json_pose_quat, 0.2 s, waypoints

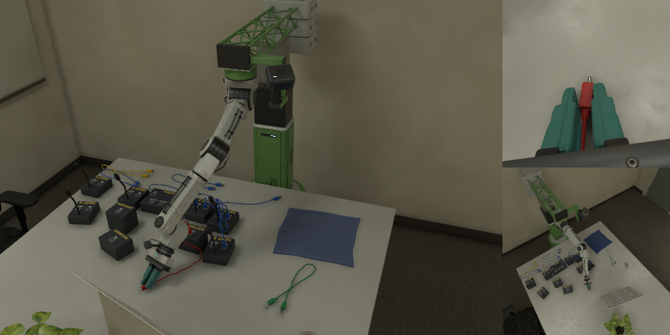R 1054 -110 18, 72 -24 -66, -32 -95 0, 17. Base. Camera 2146 772 1314, -79 -32 -51, -36 93 -3
{"arm": {"position": [1.054, -0.110, 0.018], "rotation": [0.067, 0.898, -0.148, 0.409], "gripper": 0.017}, "base": [0.000, 0.000, 0.000]}

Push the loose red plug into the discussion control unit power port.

{"arm": {"position": [1.054, -0.111, 0.017], "gripper": 0.000}}
